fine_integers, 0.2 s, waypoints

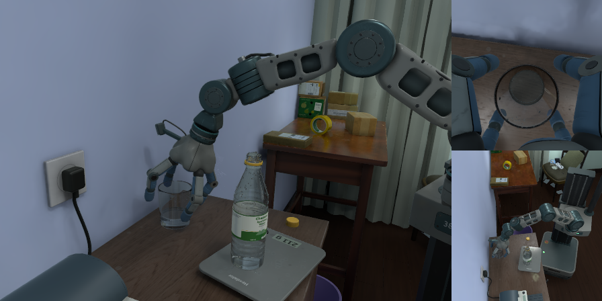R 524 -489 67, 20 -31 -93, -95 19 -26, 111, tips 0 -65 157, 65 0 157, 0 65 158, -65 0 158. Camera 962 142 404, -66 -70 -28, -74 67 4
52365,-48897,6731,18940,-23880,5762,11129,0,-6547,15717,6467,0,15750,0,6482,15752,-6465,0,15776

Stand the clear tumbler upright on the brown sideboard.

52351,-48848,9944,18889,-23837,5993,11830,0,-6851,15707,6826,0,15740,0,6885,15742,-6817,0,15767
